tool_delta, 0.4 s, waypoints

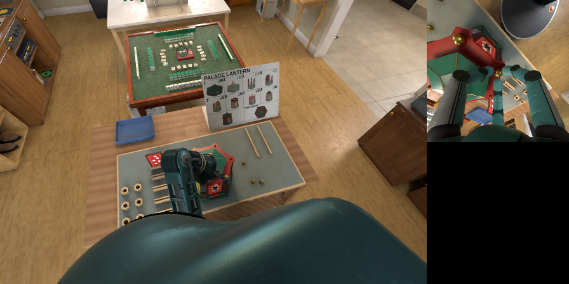R -35 689 271, 0 100 0, -86 0 -51, 20, tips 0 -18 152, 16 9 153, -15 9 153. Base. Head -37 57. Camera 893, 0 84 54, 100 0 0

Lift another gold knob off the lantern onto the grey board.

R500500513500500500499t500500500i500500500m500501500 B500500500
